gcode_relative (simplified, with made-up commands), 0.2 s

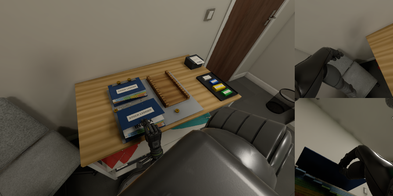R 296 -219 112, 95 -26 15, -15 -1 99, 0, tips 14 42 124, 24 53 126, 8 55 125, -10 43 56, -22 42 51. L 524 174 442, 0 0 -100, -100 0 0, 96, tips 15 12 123, 21 -106 124, 4 -106 125, -13 -107 122, -28 -104 102. Base. Head -38 50. Camera 52 -47 663, 50 -40 -77, -62 -79 0

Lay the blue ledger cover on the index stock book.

T1 G91 G1 X-1.9 Y0.1 Z-9.4 A0.5 B-3.1 C-0.5 S0.0
